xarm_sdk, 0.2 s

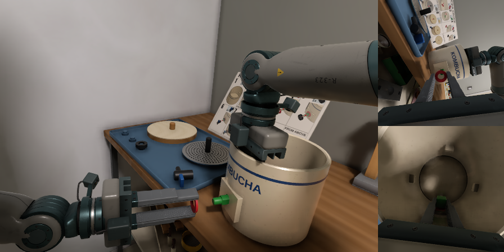R 536 33 64, -1 0 -100, -43 -90 0, 29. L 430 89 53, 91 -42 -3, -2 -12 99, 37. Base. Camera 174 -165 355, 64 68 -35, 74 -67 6
right.set_servo_cartesian([535.7, 33.3, 63.6, 180.0, 0.3, -25.2])
right.set_gripper_position(193)
left.set_servo_cartesian([430.2, 89.3, 53.4, 91.8, -6.6, 65.1])
left.set_gripper_position(248)
base.move(0.0, 0.0, 0.0)

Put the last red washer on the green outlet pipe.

right.set_servo_cartesian([534.0, 34.2, 63.7, 180.0, 0.4, -25.1])
right.set_gripper_position(127)
left.set_servo_cartesian([453.2, 72.0, 54.3, 90.3, -6.4, 64.9])
left.set_gripper_position(2)
